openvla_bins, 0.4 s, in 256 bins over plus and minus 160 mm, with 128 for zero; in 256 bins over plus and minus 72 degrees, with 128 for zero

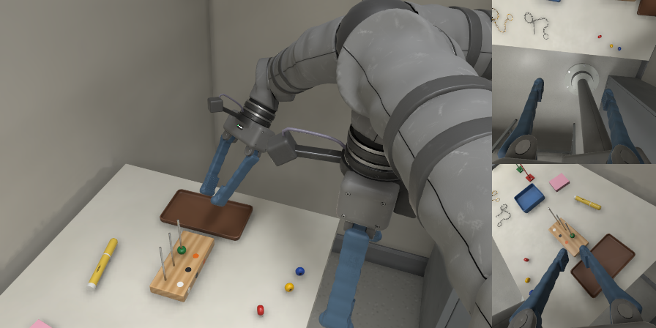R -62 57 903, -48 87 14, -58 -43 69, 25. L 122 122 524, 0 79 62, 42 -56 72, 124. Camera 724, 0 -79 -62

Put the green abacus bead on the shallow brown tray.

109 163 133 129 120 130 51 128 128 128 128 128 128 255
